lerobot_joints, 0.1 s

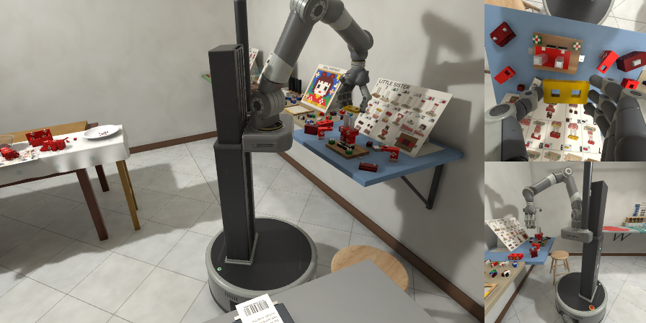R joints 35 23 77 116 -46 71 -92, 440 226 983, 0 1 -100, -61 79 1, 83, tips 0 -53 176, 30 52 178, 0 53 178, -30 51 178. Torso joints 684. Base. Camera 209 -1232 1427, -19 87 -45, 98 18 -7
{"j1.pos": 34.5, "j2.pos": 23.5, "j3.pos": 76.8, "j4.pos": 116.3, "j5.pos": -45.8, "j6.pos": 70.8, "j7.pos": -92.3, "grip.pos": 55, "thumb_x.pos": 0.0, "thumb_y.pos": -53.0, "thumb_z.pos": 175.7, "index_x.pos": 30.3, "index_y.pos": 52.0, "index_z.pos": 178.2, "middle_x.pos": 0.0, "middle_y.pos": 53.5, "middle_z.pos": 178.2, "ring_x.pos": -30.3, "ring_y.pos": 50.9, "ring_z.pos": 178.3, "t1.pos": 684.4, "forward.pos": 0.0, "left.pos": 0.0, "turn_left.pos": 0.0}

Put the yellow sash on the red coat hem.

{"j1.pos": 43.0, "j2.pos": 16.7, "j3.pos": 80.1, "j4.pos": 117.9, "j5.pos": -38.3, "j6.pos": 71.1, "j7.pos": -97.0, "grip.pos": 45, "thumb_x.pos": 0.0, "thumb_y.pos": -47.2, "thumb_z.pos": 175.3, "index_x.pos": 30.3, "index_y.pos": 49.8, "index_z.pos": 178.2, "middle_x.pos": 0.0, "middle_y.pos": 48.2, "middle_z.pos": 178.1, "ring_x.pos": -30.3, "ring_y.pos": 49.2, "ring_z.pos": 178.2, "t1.pos": 685.0, "forward.pos": 0.2, "left.pos": 0.0, "turn_left.pos": 0.0}
